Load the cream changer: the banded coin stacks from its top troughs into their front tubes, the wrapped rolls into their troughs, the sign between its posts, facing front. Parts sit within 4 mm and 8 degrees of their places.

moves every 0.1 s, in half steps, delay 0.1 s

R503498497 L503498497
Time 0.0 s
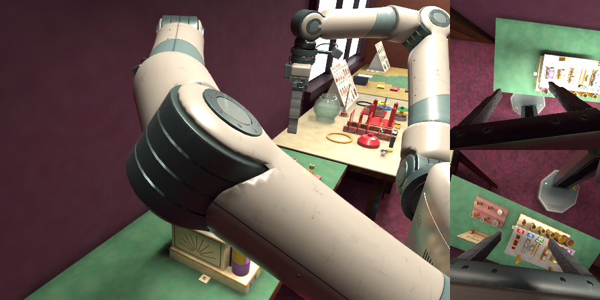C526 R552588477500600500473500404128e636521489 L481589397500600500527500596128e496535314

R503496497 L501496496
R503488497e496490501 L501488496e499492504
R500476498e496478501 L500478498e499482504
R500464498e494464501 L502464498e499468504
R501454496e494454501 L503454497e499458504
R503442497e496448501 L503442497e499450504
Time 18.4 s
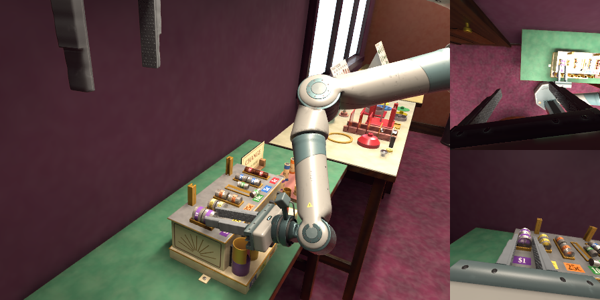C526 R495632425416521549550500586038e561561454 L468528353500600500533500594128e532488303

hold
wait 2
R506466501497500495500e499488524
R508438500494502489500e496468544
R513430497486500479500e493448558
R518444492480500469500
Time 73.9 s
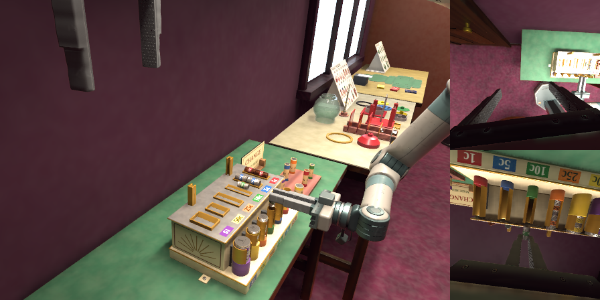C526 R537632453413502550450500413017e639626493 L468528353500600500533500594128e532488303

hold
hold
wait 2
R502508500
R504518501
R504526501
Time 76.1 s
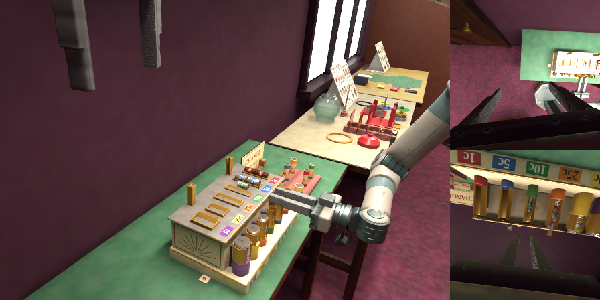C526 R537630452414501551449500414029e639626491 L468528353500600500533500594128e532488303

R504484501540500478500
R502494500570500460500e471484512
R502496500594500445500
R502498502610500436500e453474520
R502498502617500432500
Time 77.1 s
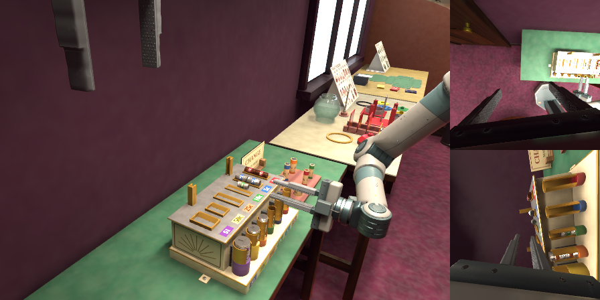C526 R537627452414500551489597480029e625618497 L468528353500600500533500594128e532488303

R502498500620500428500
R502498500618500430500e439458507
R502498502617500432500e452466504
R502498502615500433500e467476503
R503498503613500433500e490494500
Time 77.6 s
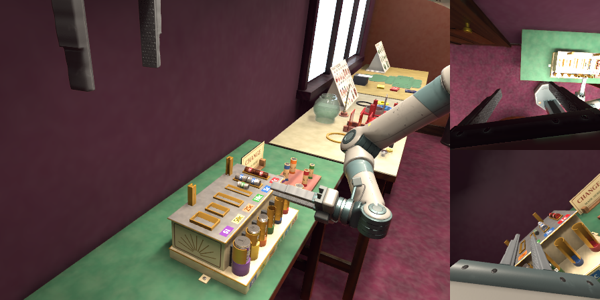C526 R537627452414500551534574558029e614611499 L468528353500600500533500594128e532488303

R504498501601500440500e506506499
R503500503583500451500e523514499
R497502524551500462500e542514515
R486506554523500470503e562510536
R477510585500500473500e580504556
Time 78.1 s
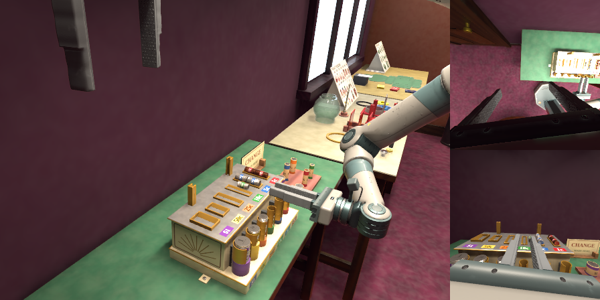C526 R537627453414501551551506586029e615612500 L468528353500600500533500594128e532488303

R471512604490498473500e572486571
R474510599487498477500
R480508580490498481500
R487504550492500490500
hold
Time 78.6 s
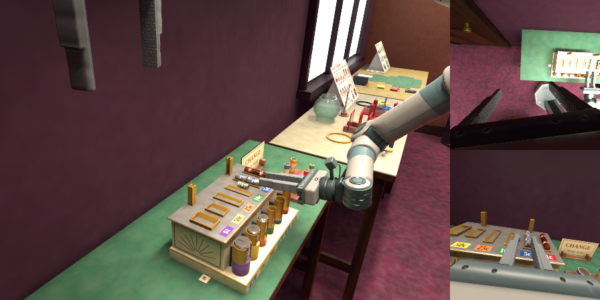C526 R532629471415518550551500586032e627609512 L468528353500600500533500594128e532488303

R500500508498500498500
hold
hold
R502498500
R500502502500500500493
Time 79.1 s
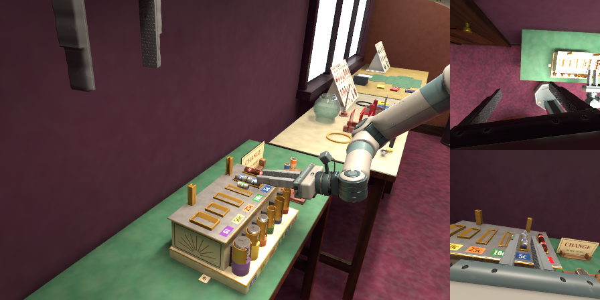C526 R531630474416521550551500586032e628607514 L468528353500600500533500594128e532488303

R495512505
R490522506
R490528508
R492524507
R497516503
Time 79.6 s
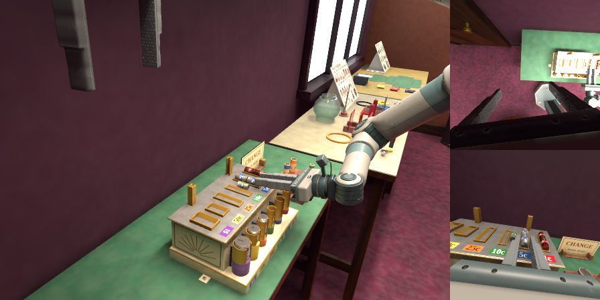C526 R529633475416521550551500586025e628608514 L468528353500600500533500594128e532488303

hold
hold
R502500500500500500475
hold
hold
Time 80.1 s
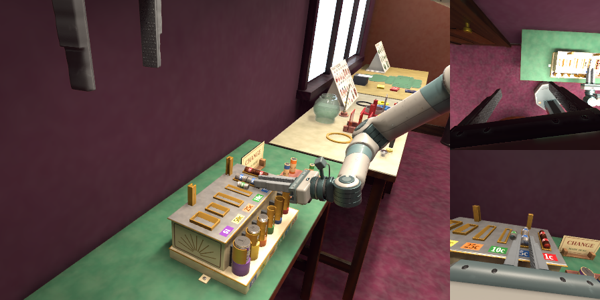C526 R529635475416521550551500586021e629608514 L468528353500600500533500594128e532488303

hold
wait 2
R506472499495500493500
R509450496491500486500
R513442495483500474500
R516456491479500467500
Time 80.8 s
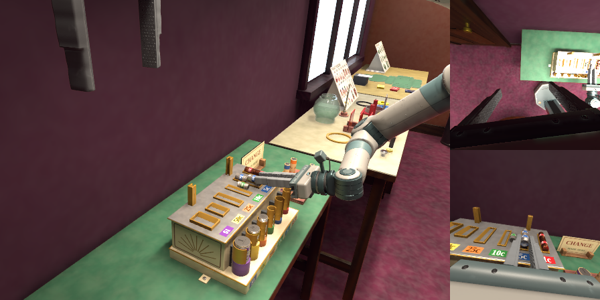C526 R529631475417527549551500586021e628607515 L468528353500600500533500594128e532488303

R519470490476500460500
R521478488475500458500
R521480488475500458500
R521482488475500458500
R521484488475500458500
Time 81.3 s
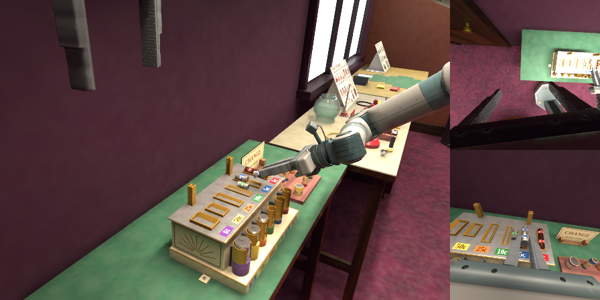C526 R533625473429557542551500586021e622602517 L468528353500600500533500594128e532488303

R521486488475500458500
R521488486475500456500
R523492487473500455500e461468502
R523496487473498455500e461454512
R523500487473500457500e460436524
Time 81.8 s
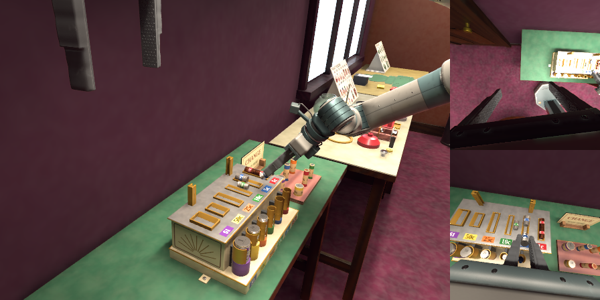C526 R536624471451582530551500586021e615596517 L468528353500600500533500594128e532488303

R523502487473500457500e461426530
R525506487473500457500e463422531
R525510487473500455500e467422530
R525514487473500455500e470424526
R525518489473500455500e473436519
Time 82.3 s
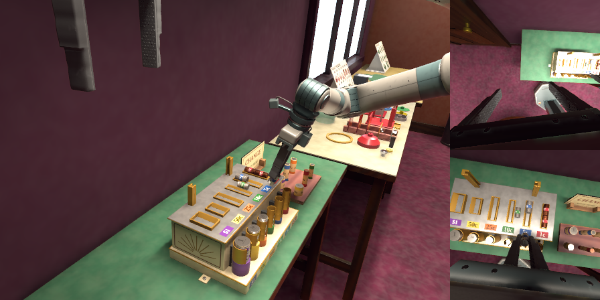C526 R541625468479597513551500586021e607583523 L468528353500600500533500594128e532488303

R523522489473500457500e480462506
R521528490475500458500e483486494
R516532491474500459500e482494488
R511534494479500467500e480494487
R507528497485500476500e483492492
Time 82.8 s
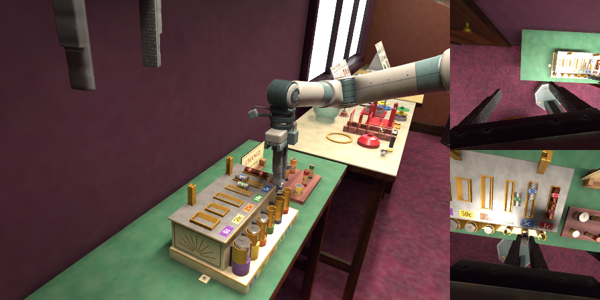C526 R544631466509599495551500586021e603575524 L468528353500600500533500594128e532488303

R504518499491500486500e487494493
R504508499e491496496
hold
hold
hold
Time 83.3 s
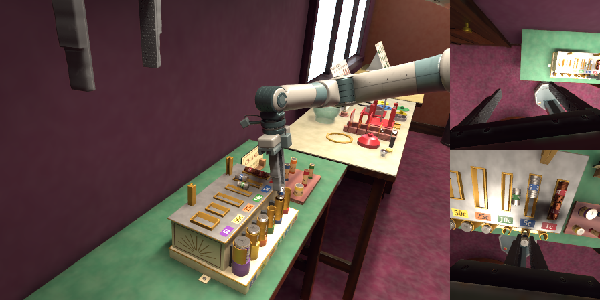C526 R545635466518598489551500586021e601574523 L468528353500600500533500594128e532488303

hold
R502506500
R502514502
R502522500
R502524500
R502524500
R502524500500500500512
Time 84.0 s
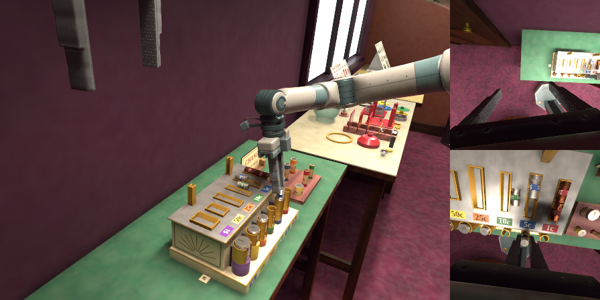C526 R545638466518598489551500586021e602575523 L468528353500600500533500594128e532488303

R502516500
hold
hold
hold
hold
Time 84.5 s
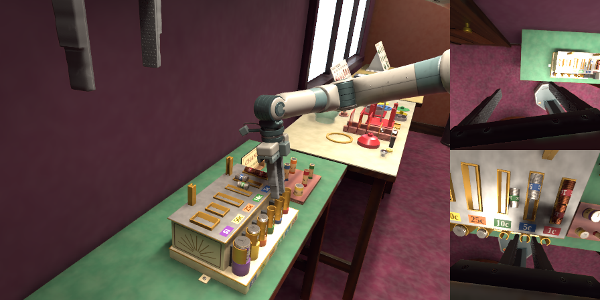C526 R545641466518598489551500586033e602576523 L468528353500600500533500594128e532488303

R502482498506500510500
R502466500512500521500
R496460501520500531500
R492464500522500538500
R485470501524500540500
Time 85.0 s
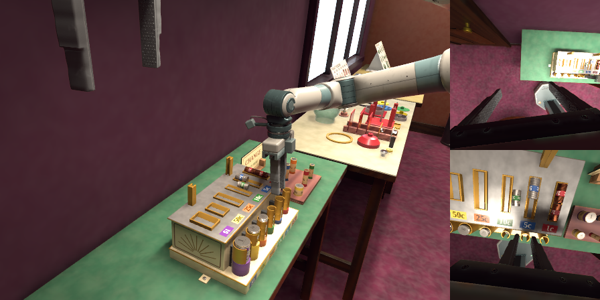C526 R544637466507600496551500586033e603575524 L468528353500600500533500594128e532488303

R480474500524500542500
R477478501525498544500
R477480501525498544500
R477480501525498544500
R477480501525500542496
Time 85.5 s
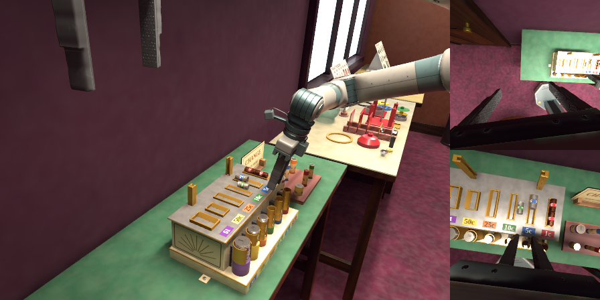C526 R540632466477596514550500587033e604574526 L468528353500600500533500594128e532488303

R475484501525500542500
R475486503525500544500
R475490503525498544500
R474490505525498544500
R472492504525498544500
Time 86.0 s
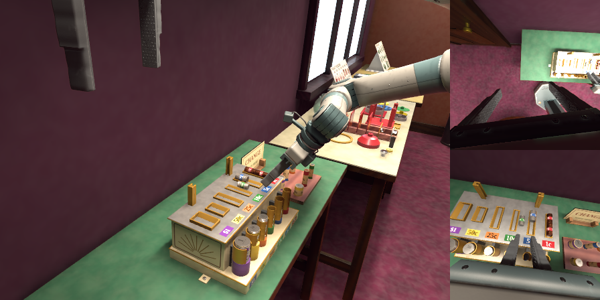C526 R534630466449581529550500587029e604577524 L468528353500600500533500594128e532488303

R472494506525498544500
R471496504525498544500
R470498506525498544500
R470498506525498544500
R472500508525500544500
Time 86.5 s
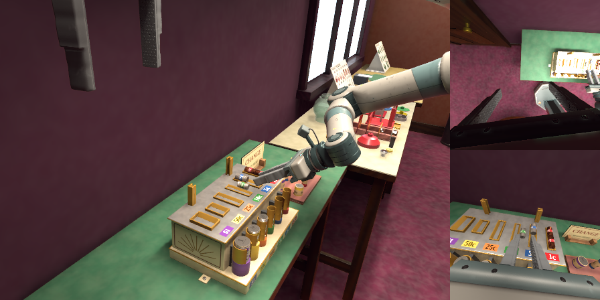C526 R528629468428556541549500587029e604583520 L468528353500600500533500594128e532488303

R474502507523500544500
R476504507522498542500
R482504506519498535500
R489504504514498528500
R496502501
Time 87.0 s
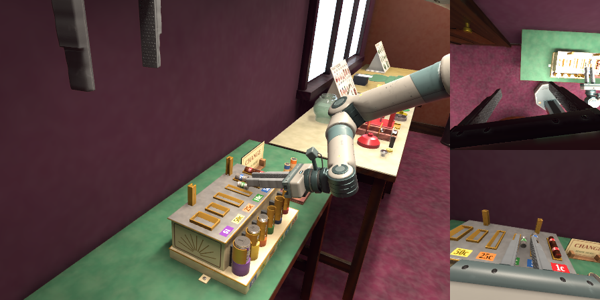C526 R522630469416527547548500587029e605590516 L468528353500600500533500594128e532488303

R500502500504500509500
hold
hold
hold
R497508505500500500493
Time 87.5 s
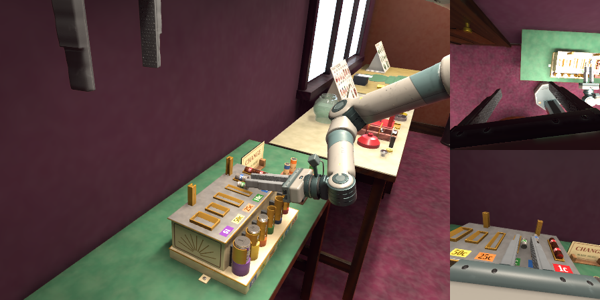C526 R522631469414521547548500588029e606592514 L468528353500600500533500594128e532488303

R492516508
R490522508
R492522507
hold
R500508502
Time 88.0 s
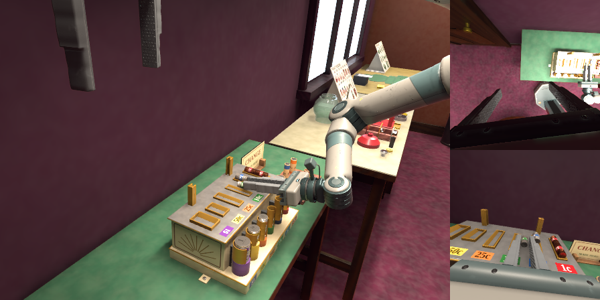C526 R520634470414521547548500588022e606593514 L468528353500600500533500594128e532488303

hold
R502500500500500500478
hold
hold
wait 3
R504474499496500491500
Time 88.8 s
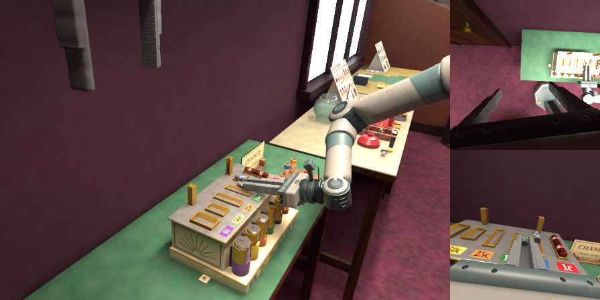C526 R520635470414521547548500588017e606593513 L468528353500600500533500594128e532488303

R507454497491500484500
R512450490484500472500
R518464485479500465500e482456518
R521476480476500460500
R521482480476500458500
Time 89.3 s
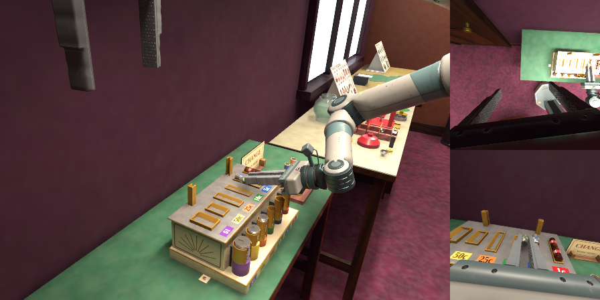C526 R521629469418535545548500588017e605588517 L468528353500600500533500594128e532488303

R523486478477500456500
R523488478475502456500
R523488478475502456500
R523490478475502456500
R525494479475500456500
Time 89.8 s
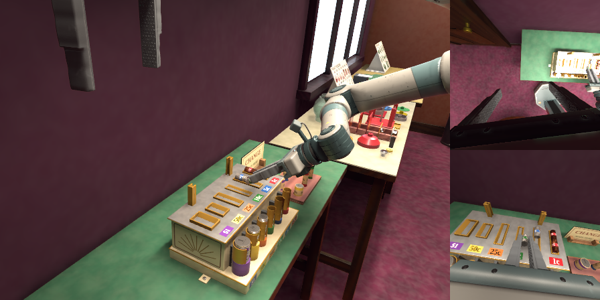C526 R525626465434565537549500587017e601581519 L468528353500600500533500594128e532488303

R525496479475500456500
R526498477475500456500
R526500477473502455500
R526504475473502457500
R524506475473502457500
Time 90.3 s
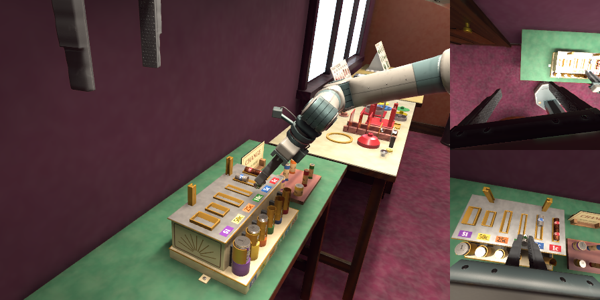C526 R529626461459588524550499587017e597576519 L468528353500600500533500594128e532488303

R526510475475500458500
R526512475475500456500
R526516477475500456500
R523520478473502457500
R520526482473502457500
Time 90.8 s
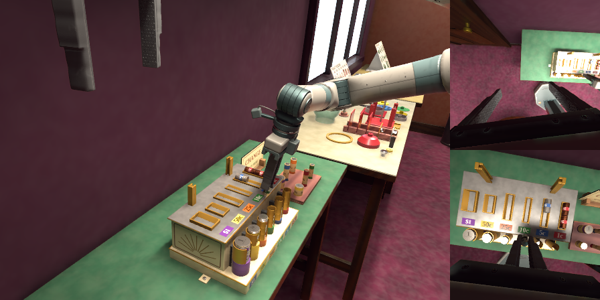C526 R534629456488599508550499587017e594575516 L468528353500600500533500594128e532488303

R518530485474502459500
R512528492479500467500
R507524495485500476500
R504516499491500486500
R504508499
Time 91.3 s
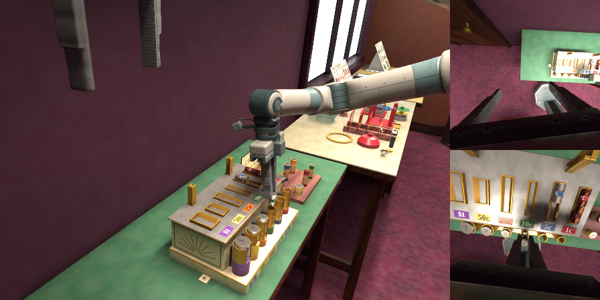C526 R537634453515598491551500586017e592577513 L468528353500600500533500594128e532488303

hold
hold
hold
R502504502
R502510502
R502514502
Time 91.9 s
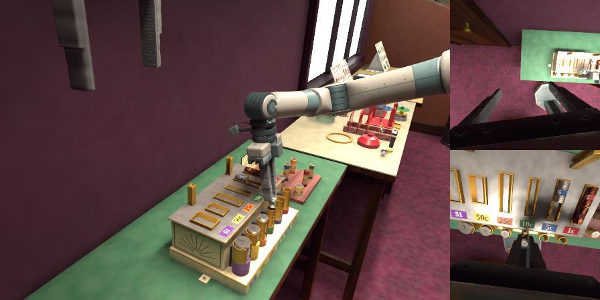C526 R537636453518598489551500586017e592578512 L468528353500600500533500594128e532488303

R502516500500500500512
hold
hold
hold
hold
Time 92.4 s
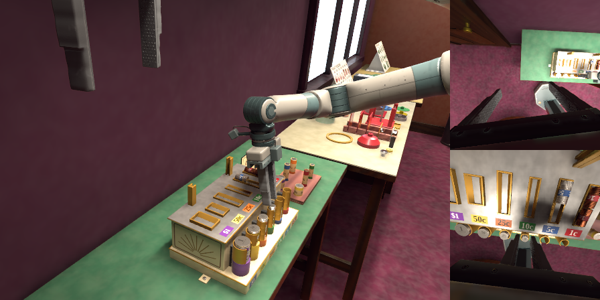C526 R537639453518598489551500586029e592579512 L468528353500600500533500594128e532488303

hold
R500492508506500510500
R495486515512500521500
R491478523519500533500
R488474526522500538500
R488472528524500542500
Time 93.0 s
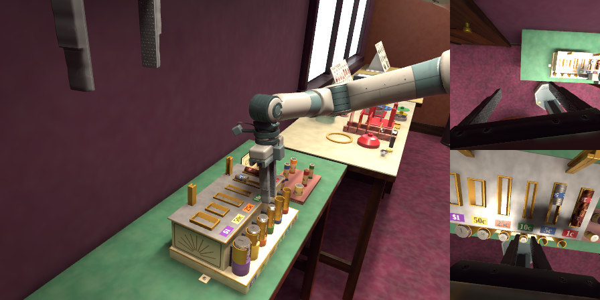C526 R536637455509599495551500586029e594578514 L468528353500600500533500594128e532488303

R485472530525500542500
R485474530525500542500
R485474530525500542500
R485476530525500542500
R487478530525500544503
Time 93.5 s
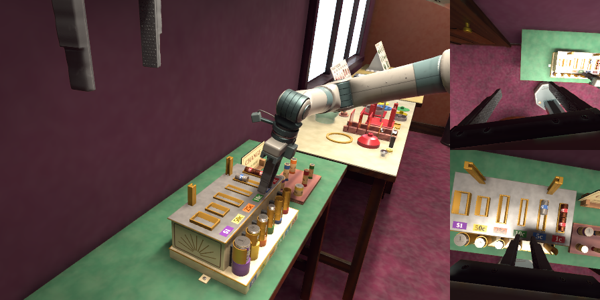C526 R533633460483598510551500586029e598576519 L468528353500600500533500594128e532488303

R487482530525500544500
R485484530525500544500
R485488530525500542500
R485490530527500543500
R488492528527500543500
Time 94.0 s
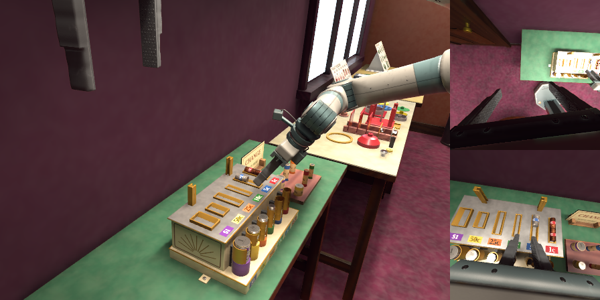C526 R529629467452583528551500586032e602577522 L468528353500600500533500594128e532488303

R486494528525500544500
R488496528525500544500
R487500530525500544500
R485502530527500543500
R485504530527500543500
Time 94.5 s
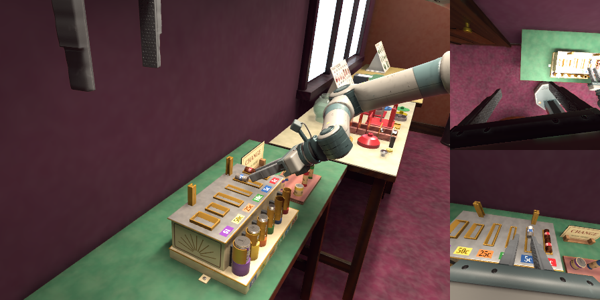C526 R526628473430559541551500586032e606583522 L468528353500600500533500594128e532488303

R485504530525500542500
R488502528524500542500
R491502523521498535500
R494500517517498526500
R498500510511498517500
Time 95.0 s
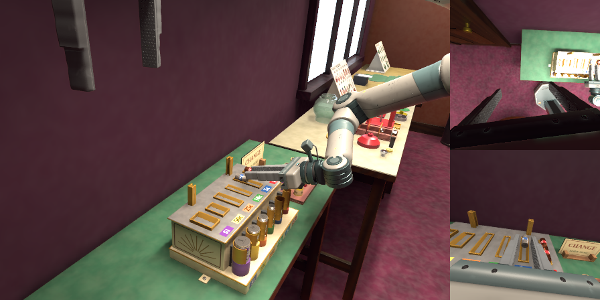C526 R522629478418529549551500586032e610589521 L468528353500600500533500594128e532488303

hold
hold
hold
hold
R495510503500502500493
